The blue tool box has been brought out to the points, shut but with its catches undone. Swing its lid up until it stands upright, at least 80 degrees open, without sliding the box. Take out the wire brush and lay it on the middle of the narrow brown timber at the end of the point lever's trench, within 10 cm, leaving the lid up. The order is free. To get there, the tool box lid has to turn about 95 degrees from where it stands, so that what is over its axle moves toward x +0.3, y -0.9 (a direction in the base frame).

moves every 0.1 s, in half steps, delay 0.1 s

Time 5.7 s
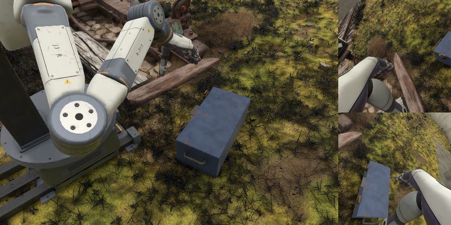C545 R504613418500600500578500563096t515488623i521606624m504606625r487607622l472604602e457581326 L470609497500600500422500437096t515512623i521394624m504394625r487393622l472396602e405563551

hold
B500500496
B502500486
B504500472
B506500457
B507500445
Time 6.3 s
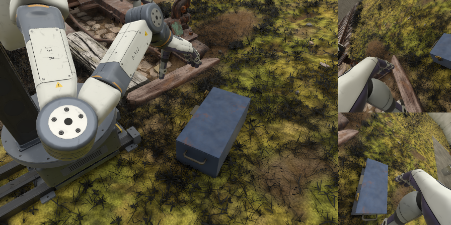C545 R504613412500600500581500558096t515488623i521606624m504606625r487607622l472604602e454581323 L475609493500600500419500442096t515512623i521394624m504394625r487393622l472396602e410563551

B508500436
B509501429
B510502425
B510502426
B509502427
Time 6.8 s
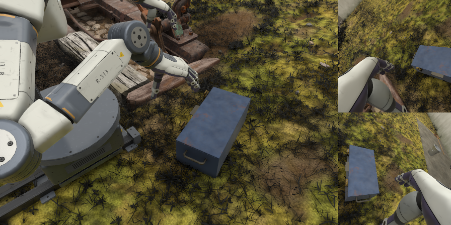C545 R499613385500600500593500537096t515488623i521606624m504606625r487607622l472604602e430581312 L491609471500600500407500464096t515512623i521394624m504394625r487393622l472396602e442563543

B508502432
B507503440
B506503451
B504502463
B502501477
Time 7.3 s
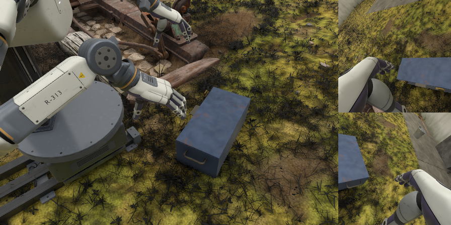C545 R490613364500600500599500515096t515488623i521606624m504606625r487607622l472604602e404581307 L501609449500600500401500485096t515512623i521394624m504394625r487393622l472396602e470563530

hold
hold
B500500500
R500502500 L500502500
R500510500e500510500 L500508500e500508500
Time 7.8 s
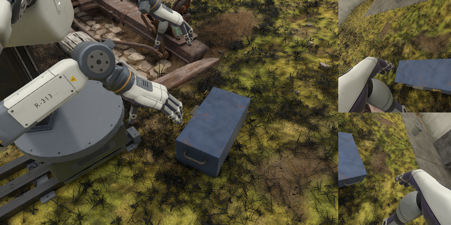C545 R488613361500600500599500512096t515488623i521606624m504606625r487607622l472604602e400581307 L501609446500600500401500488096t515512623i521394624m504394625r487393622l472396602e474563526

R500518500e500520500 L500518500e500518500
R500528500e500530500 L500528500e500530500
R500536500e500536500 L500536500e500538500
R500544500e498544501 L500546500e500544500
R500552500e496548502 L500554500e500548500
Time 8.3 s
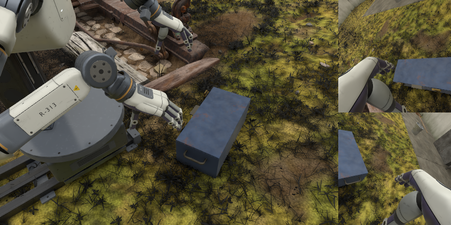C545 R488619361500600500599500512096t515488623i521606624m504606625r487607622l472604602e400586307 L501616446500600500401500488096t515512623i521394624m504394625r487393622l472396602e474568526

R500554500e496548502 L500554500e500550500
R500554500e498548501 L500552500e500550500
R500550500e498548501 L500550500e500550500
R500544500e500546500 L500544500e500546500
R500544500e500544500 L500544500e500544500
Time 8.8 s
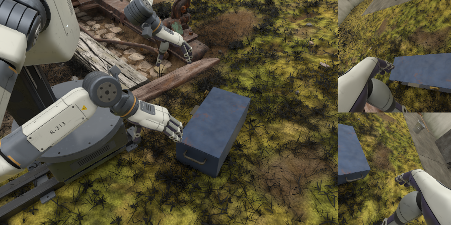C545 R488631361500600500599500512096t515488623i521606624m504606625r487607622l472604602e399598307 L501628446500600500401500488096t515512623i521394624m504394625r487393622l472396602e474580526

R500542500e500542500 L500540500e502542499
R500544500e500544500 L500544500e500544500
R500544500e500544500 L500544500e500544500
R500542500e500544500 L500542500e500542500
R500542500e500542500 L500540500e500542500
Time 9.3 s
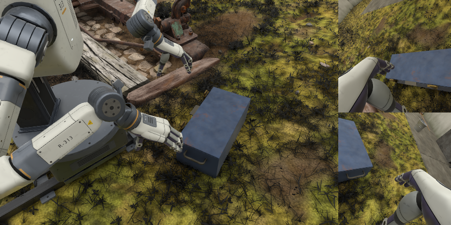C545 R488643361500600500599500512096t515488623i521606624m504606625r487607622l472604602e399609307 L501640446500600500401500488096t515512623i521394624m504394625r487393622l472396602e474591526

R500542500e500542500 L500542500e500542500
R500542500e500542500 L500542500e500542500
R500542500e500542500 L500542500e500542500
R500542500e500542500 L500542500e500542500
R500542500e500542500 L500542500e500542500
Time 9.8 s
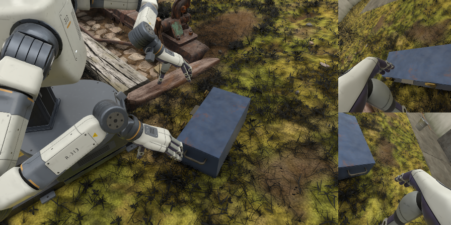C545 R488654361500600500599500512096t515488623i521606624m504606625r487607622l472604602e399619307 L501650446500600500401500488096t515512623i521394624m504394625r487393622l472396602e474601526

R500540500e499542498 L500542500e502542499
R500542500e499542498 L500542500e500544500
R500544500e500542500 L500544500e500544500
R500542500e500542500 L500542500e500542500
R500542500e500542500 L500542500e502542499
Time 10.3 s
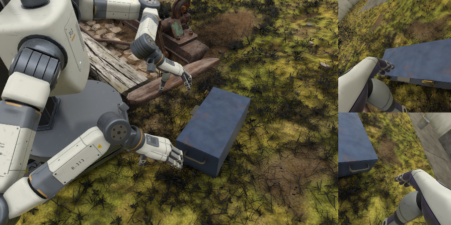C545 R488663361500600500599500512096t515488623i521606624m504606625r487607622l472604602e399629307 L501659446500600500401500488096t515512623i521394624m504394625r487393622l472396602e474612526

R500542500e500544500 L500542500e500542500
R500546500e500544500 L500544500e500544500
R500542500e500544500 L500542500e500542500
R500542500e500542500 L500542500e500544500
R500540500e500542500 L500542500e500542500
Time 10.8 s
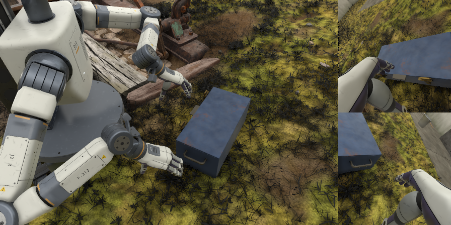C545 R488674361500600500599500512096t515488623i521606624m504606625r487607622l472604602e399640307 L501670446500600500401500488096t515512623i521394624m504394625r487393622l472396602e474623526

R500540500e502540499 L500540500e502540499
R500534500e503540496 L500534500e502538499
R500524500e503532496 L500522500e502528499
R500512500e502520499 L500512500e502516499
Re500506500
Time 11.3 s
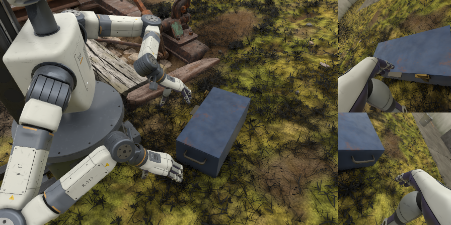C545 R488683361500600500599500512096t515488623i521606624m504606625r487607622l472604602e399650307 L501679446500600500401500488096t515512623i521394624m504394625r487393622l472396602e474632526

hold
R500502500
hold
hold
L504504507501502493500t500496501i500504501m500505500r500505500l500503502
L505506515501506484500t500489501i500512501m500512500r500512500l500509505
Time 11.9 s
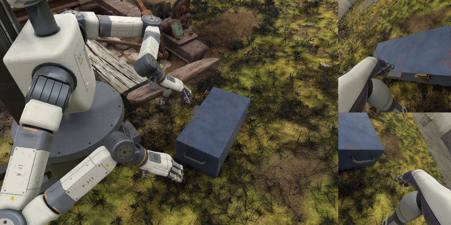C545 R488683361500600500599500512096t515488623i521606624m504606625r487607622l472604602e400651307 L501679446500600500401500488096t515512623i521394624m504394625r487393622l472396602e475633526

L508510525500508473500t500488501i500514501m500512500r500512500
L510512531499510467500t500487500i500511500m500512500r500512500l501509504
L512514534499510465500t500488500i500511500m500512500r500512500l501510503
L512514534498512463500t500488500i500511500m500512500r500512500l500510502
L510516535499512462500t500495500i500501500m500501500r500505500l500506501e468510544
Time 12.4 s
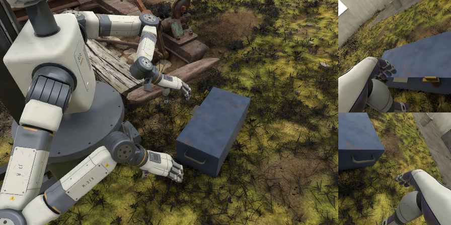C545 R488683361500600500599500512096t515488623i521606624m504606625r487607622l472604602e400651307 L504681451522598500402522495068t515495624i521412626m504411625r488411622l473409608e470634534

L510516535499510462500t500485499i500506500m500503500r500505500l500505500e469508542
L512514534499510462500t500498500i500502500
L514514533498510463500t501487498i500510499m500507499
L513518531500512464500t500504500i500501500m500503500
L513522527500512464500i500499500
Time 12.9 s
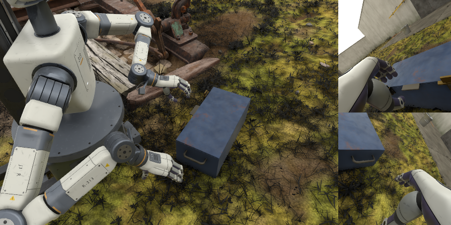C545 R488683361500600500599500512096t515488623i521606624m504606625r487607622l472604602e400651307 L508684460551586496414551503046t515482624i521422625m504419625r488420622l473418609e462636544

L515526522499510465500e477520516
L519534515499510465500e483524506
L530554503497510466500e493536486
L538568490497510470500e500548469
L536568482496508478500e508548461
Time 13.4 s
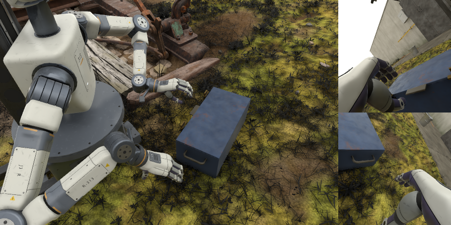C545 R488683361500600500599500512096t515488623i521606624m504606625r487607622l472604602e400651307 L513690464571570490431572510050t515486624i521421625m504420625r488420622l473418609e456642547

L527552482497506484500e507540463
L514528488497502490500e505522478
hold
hold
hold
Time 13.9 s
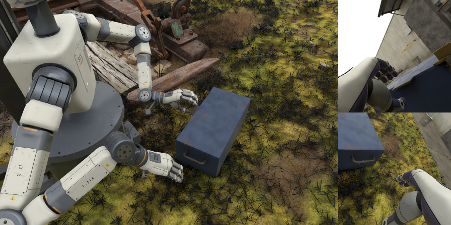C545 R488683361500600500599500512096t515488623i521606624m504606625r487607622l472604602e400651307 L520702461581557485444582511050t515486624i521421625m504420625r488420622l473418609e458650540

L518498491
L535496481
L540486476
L531476481501500502500
L519462489502498504500e515478499
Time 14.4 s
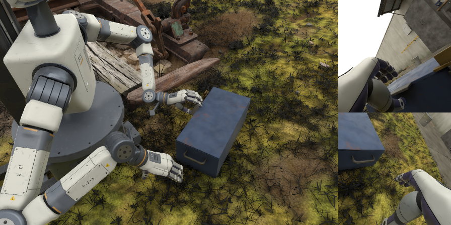C545 R488683361500600500599500512096t515488623i521606624m504606625r487607622l472604602e400651307 L525701458581557485444582510050t515486624i521421625m504420625r488420622l473418609e460650538

L510450493500496504500e513472505
L513426494501492506500t500497500e517460507
L520408490501490511500t501495500e521452506
L531394485502488513500t501494500e528446498
L541388480503486514500t502493500e534442488
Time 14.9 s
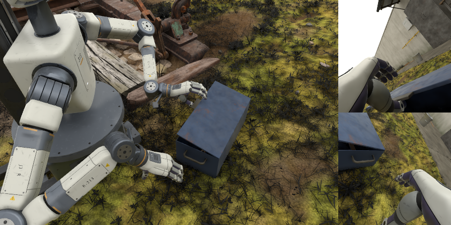C545 R488683361500600500599500512096t515488623i521606624m504606625r487607622l472604602e400651307 L529685456577563490438578508054t514490624i521421625m504420625r488420622l473418609e464643538

L552390470503486514500t502493500e541442471
L561398466501486515500t502493500e544442458
L570408461501486515500e545444447
L576418456501486515500t502494500e543448439
L585430452500486513500e542456426
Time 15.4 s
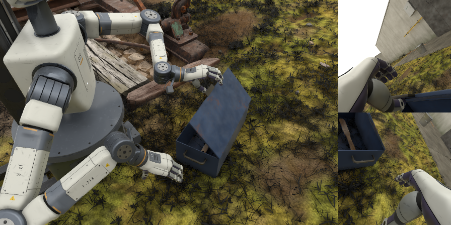C545 R488683361500600500599500512096t515488623i521606624m504606625r487607622l472604602e400651307 L542662450570571499429570502050t515486624i521421625m504420625r488420622l473418609e473629531

L591440449498488514500t501495500e538460419
L594454447498488514500e534466410
L594466447500488513500
L585480452499488512500t500498500
L575492457498490510500t500499500
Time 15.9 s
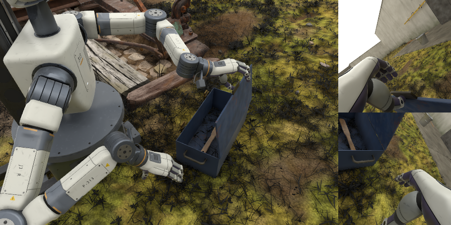C545 R488683361500600500599500512096t515488623i521606624m504606625r487607622l472604602e400651307 L566649436559580506420559493046t516482625i521421625m504420625r488420622l473418609e483619511

L567498463499490507500t500501500
L557502470499492507500t499503500
L528504484499498507500t499504500
L496506500500506509500e500494509
L458510514500514513500
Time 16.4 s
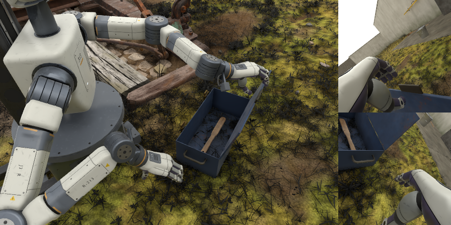C545 R488683361500600500599500512096t515488623i521606624m504606625r487607622l472604602e400651307 L578648429552585508416553488049t515485625i521421625m504420625r488420622l473418609e485618492

L434512524499522521500
L418518529500528527500e492496593
L418522529501530529500e487492591
L425532523503530530500
L434544519503530530500
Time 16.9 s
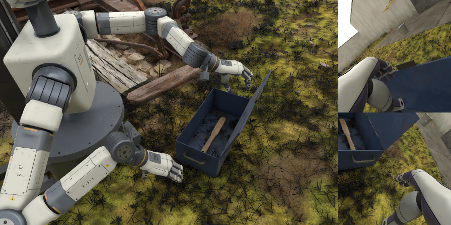C545 R488683361500600500599500512096t515488623i521606624m504606625r487607622l472604602e400651307 L561652434536593499407536505050t515486625i521421625m504420625r488420622l473418609e483617509

L444558514505530529500
L454566511507530528500
L461570508509532527500
L462574505508532525500e494514514
L465576506508530525500
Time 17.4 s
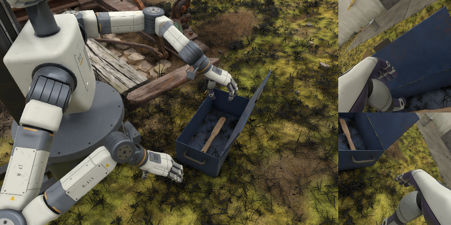C545 R488683361500600500599500512096t515488623i521606624m504606625r487607622l472604602e400651307 L547667437513599498406513532050t515486625i521421625m504420625r488420622l473418609e480620520

L467574505510530524500
L472560502508524521500
L480544501505518515500
L489524501502510508500
hold
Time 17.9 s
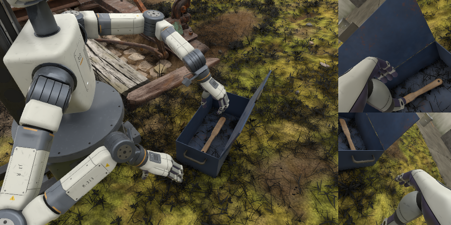C545 R488683361500600500599500512096t515488623i521606624m504606625r487607622l472604602e400651307 L540682438496600503414495551050t515486625i521421625m504420625r488420622l473418609e479624520

hold
hold
L510522511501500502500
L520546523
L531572536502498504500
L538584541502496504500e496532491
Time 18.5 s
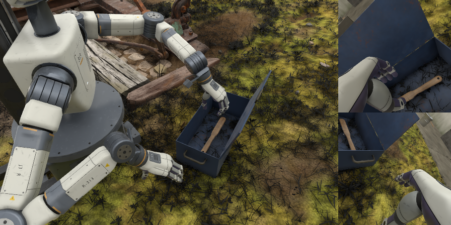C545 R488683361500600500599500512096t515488623i521606624m504606625r487607622l472604602e400651307 L541687440495600503414494551050t515486625i521421625m504420625r488420622l473418609e478627520

L537598540502496504500
L530606534502498504500
L517608521
L510606511
L504590505
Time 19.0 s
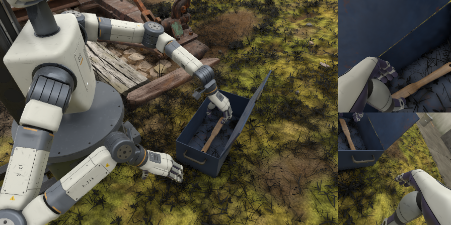C545 R488683361500600500599500512096t515488623i521606624m504606625r487607622l472604602e400651307 L549711448491599504414490549050t515486625i521421625m504420625r488420622l473418609e477638516

L500566500
L500534500e498512487
L500514500
hold
hold
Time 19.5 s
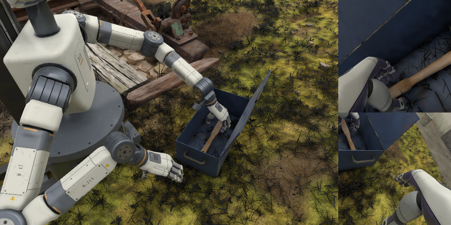C545 R488683361500600500599500512096t515488623i521606624m504606625r487607622l472604602e400651307 L549725449491600505414490549050t515486625i521421625m504420625r488420622l473418609e475645511

hold
L500518500t500497500i500502500m500501500r500503500l500503500
L500536500502500499500t500491499i500504500m500502500
L500550500t500497500i500502500m500501500
L500544500t500491499i500505500m500504500
L501528502t500503500i500501500m500502500
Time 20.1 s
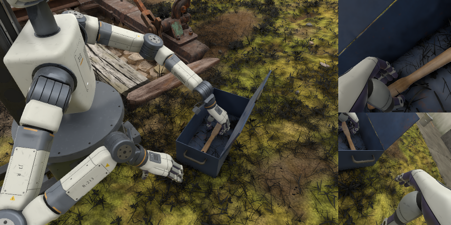C545 R488683361500600500599500512096t515488623i521606624m504606625r487607622l472604602e400651307 L549730449492600505414490549042t515480624i521424626m504422625r488423622l473421609e475648508

Li500499500
Li500498500
L500500500t500495500i500507500m500506500r500506500l500505500
Lt500489500i500512500m500512500r500512500l500512500
Lt500489500i500513500m500512500r500512500l500511500
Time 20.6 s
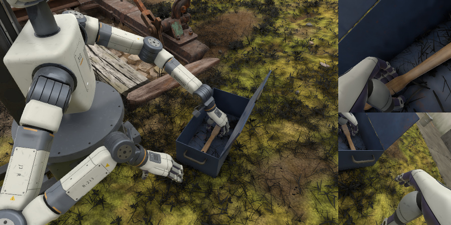C545 R488683361500600500599500512096t515488623i521606624m504606625r487607622l472604602e400651307 L549734449492600505414490549043t515482624i521424626m504424625r488423622l473421609e474650506

Lt500490500i500509500m500512500r500509500l500512500
Lt500501500i500502500m500501500r500501500l500507500
Lt500493498i500504498m500500499r500502499
Lt501485495i500506497m500500498r500502499
Lt501481494i500508497m500503498
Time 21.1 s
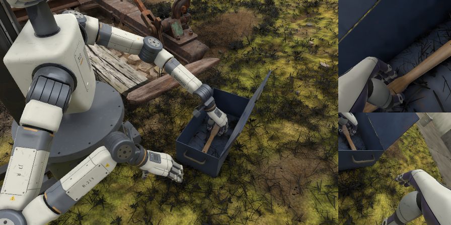C545 R488683361500600500599500512096t515488623i521606624m504606625r487607622l472604602e400651307 L549734449492600505414490549025t515476625i521435626m504436626r487435622l472438609e474650506

L500496500t501483495i499509497l500502500
L500480500t500484496i499511497m500505499
L500458500
L498432501t499484496l501502499
L496416502e511452541
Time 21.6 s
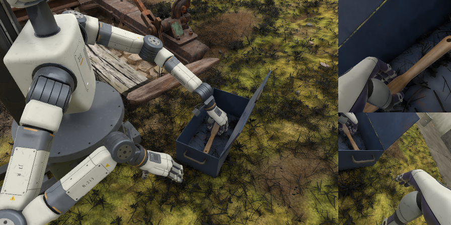C545 R488683361500600500599500512096t515488623i521606624m504606625r487607622l472604602e400651307 L549731449492600505414490549022t516473624i521435625m504436625r487435622l472439610e474648508

L497402504e512444543
L495400503t499483495l500499500e510444539
L493398504
L493398504
L495398504
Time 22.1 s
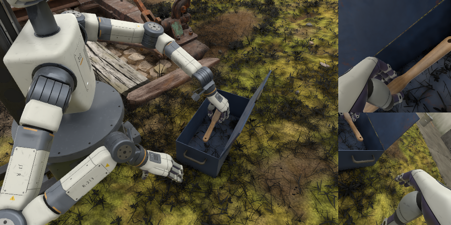C545 R488683361500600500599500512096t515488623i521606624m504606625r487607622l472604602e400651307 L548708450492600505414491549022t516473624i521435625m504436625r487435622l473439609e477636518

L495406504
L496422502e503460516
L496444502e502468513
L498470501e503480505
hold
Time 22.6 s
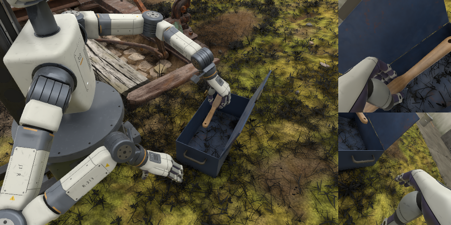C545 R488683361500600500599500512096t515488623i521606624m504606625r487607622l472604602e400651307 L547687450492600505413491549022t515473624i521435625m504436626r487435622l473439609e477626524

hold
hold
hold
L489500523
L478500551
L466500581
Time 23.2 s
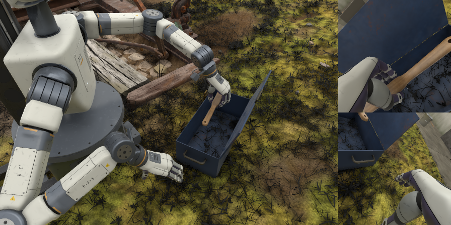C545 R488683361500600500599500512096t515488623i521606624m504606625r487607622l472604602e400651307 L546686452492600505414490549022t515473624i521435625m504436626r487435622l473439609e477625525

L458500596t499483495r501503499l499499500e452492588
L453498605e441490593
L454498607e435492590
L454504607e433492582
L456512606
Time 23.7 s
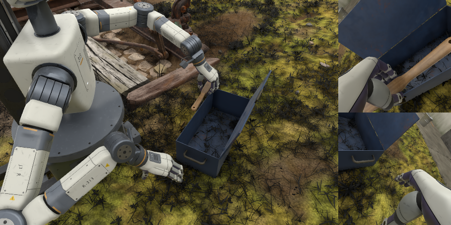C545 R488683361500600500599500512096t515488623i521606624m504606625r487607622l472604602e400651307 L536686475492600505413491549022t515473624i521436625m504436626r488435622l472438609e464624546

L462524603500506500500
L464540600501510502500
L471554599501514502500
L472564594500514500500
L476570592500516500500
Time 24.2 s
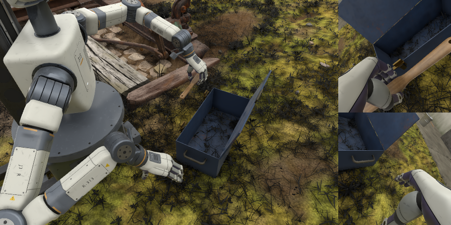C545 R488683361500600500599500512096t515488623i521606624m504606625r487607622l472604602e400651307 L526693500492600506416490554022t515473624i521436625m504436626r488435622l472438609e448625561

L475568590500516500500e460512522
L475564595500516500500
L475558599500516500500
L473548600500518500500
L471540605502520499500
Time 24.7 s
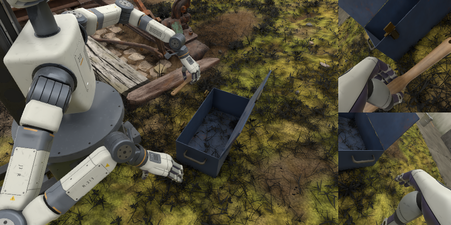C545 R488683361500600500599500512096t515488623i521606624m504606625r487607622l472604602e400651307 L520710523493600506424490565022t515473624i521436625m504436626r488435622l472438609e437629567

L470530608502520499500
L471524610500520500500
L470518611500520500500e483506506
L470518611500520500500
L471516610502520499500
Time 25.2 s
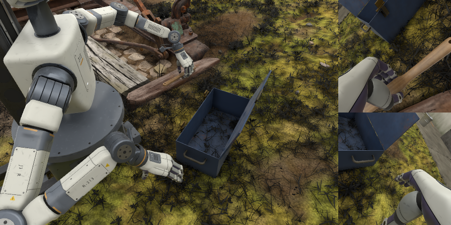C545 R488683361500600500599500512096t515488623i521606624m504606625r487607622l472604602e400651307 L514717547494600507435491575022t515473624i521436625m504436626r488435622l472438609e429632569

L471518605502518499500
L477522585502516499500
L483530562500512500500
L493544530t499483495i500509498m501505498r500503499l501500500
L497550512
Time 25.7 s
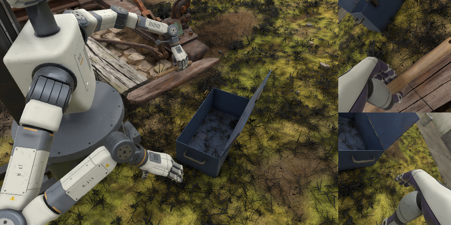C545 R488683361500600500599500512096t515488623i521606624m504606625r487607622l472604602e400651307 L506723572496600508447491584022t515473624i521436625m504436626r488435622l472438609e430637567

L498544501
L500528500t499487496i500507498m500504498r500502499
L501514502t500496499i500502499m500501499r500501500
Lt500501500i500499500m500499500r500499500l500499500
L500504500t500503500i500496500m500496500r500496500l500497500
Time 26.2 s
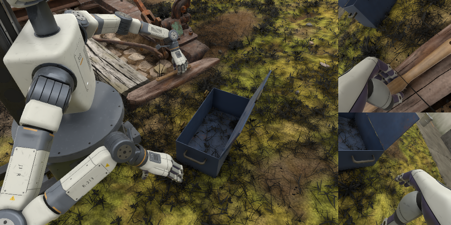C545 R488683361500600500599500512096t515488623i521606624m504606625r487607622l472604602e400651307 L506731574496600508448491585023t515474624i521435625m504436625r487435622l473438609e434642563

Lt500505500i500495500m500495500r500495500l499494500
Lt500508500i500491500m500490500r500491500l498487500
Lt500505500i500493500m500493500l500488500
Lt500502500i500496500r500496500
hold
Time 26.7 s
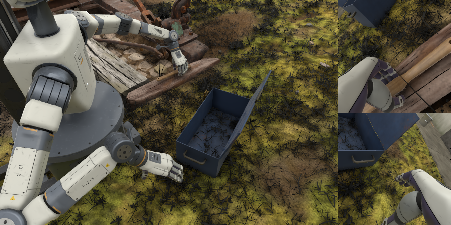C545 R488683361500600500599500512096t515488623i521606624m504606625r487607622l472604602e400651307 L506732574496600508448491585040t515481624i521426626m504426625r487425622l471425609e434643563

hold
L500496500
L500476500
L498452501e483464524
L498426505
L495412509
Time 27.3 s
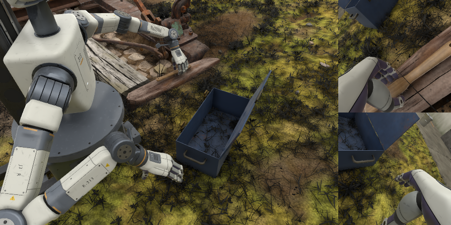C545 R488683361500600500599500512096t515488623i521606624m504606625r487607622l472604602e400651307 L506727574496600508448491585041t515481624i521425626m504425625r487425622l472423609e432640565

L493400512
L491398513
L492414511
L495436509
L498466505
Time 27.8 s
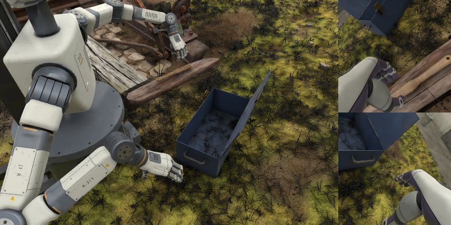C545 R488683361500600500599500512096t515488623i521606624m504606625r487607622l472604602e400651307 L504704577496600509448491585041t515481624i521425626m504425625r487425622l472423609e424628572

hold
hold
hold
hold
hold
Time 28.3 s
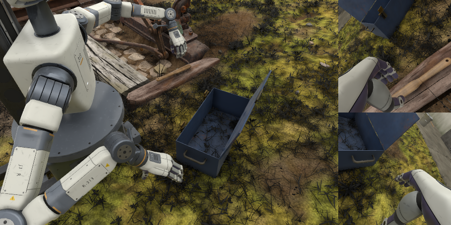C545 R488683361500600500599500512096t515488623i521606624m504606625r487607622l472604602e400651307 L504700577496600508448491585041t515481624i521425626m504425625r487425622l472423609e423626573

hold
hold
hold
hold
hold
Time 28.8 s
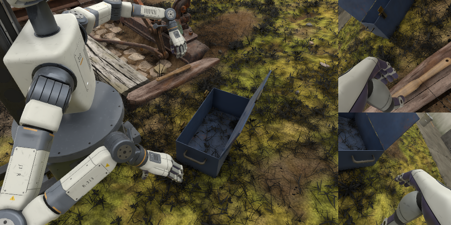C545 R488683361500600500599500512096t515488623i521606624m504606625r487607622l472604602e400651307 L504700577496600508448491585041t515481624i521425626m504425625r487425622l472423609e423626573

done
